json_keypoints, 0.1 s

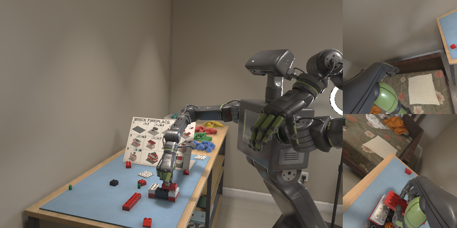R 414 -137 882, 0 -1 -100, 46 89 0, 8, tips 17 31 107, 18 62 107, 6 45 63, -10 43 56, -22 42 51. L 276 402 1228, 0 0 -100, -100 0 0, 96, tips 15 12 123, 21 -106 124, 4 -106 125, -13 -107 122, -28 -104 102. Base. Camera 677 973 1410, -23 -96 -18, -97 23 3
{"right": {"points": [413.8, -135.7, 1001.8, 407.8, -149.1, 881.9, 420.7, -124.1, 881.7], "thumb": [16.8, 30.6, 106.9], "index": [17.9, 62.2, 107.4], "middle": [6.2, 45.3, 63.4], "ring": [-10.4, 43.2, 56.4], "little": [-21.9, 42.1, 51.0]}, "left": {"points": [275.6, 402.5, 1348.1, 217.7, 402.3, 1228.1, 333.7, 402.3, 1228.1], "thumb": [15.0, 12.0, 123.1], "index": [21.1, -105.7, 124.2], "middle": [4.0, -106.2, 125.3], "ring": [-12.6, -106.9, 121.5], "little": [-28.2, -104.4, 102.2]}, "base": [0.0, 0.0, 0.000]}

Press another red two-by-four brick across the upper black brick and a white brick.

{"right": {"points": [412.0, -137.2, 1000.1, 407.7, -147.0, 880.2, 416.9, -129.2, 880.1], "thumb": [17.8, 32.6, 105.9], "index": [18.9, 59.2, 106.4], "middle": [6.2, 44.3, 63.4], "ring": [-10.4, 42.2, 56.4], "little": [-21.5, 42.0, 50.9]}, "left": {"points": [276.1, 402.8, 1348.0, 218.0, 402.6, 1228.0, 334.0, 402.6, 1228.0]}, "base": [-0.1, 0.1, 0.000]}
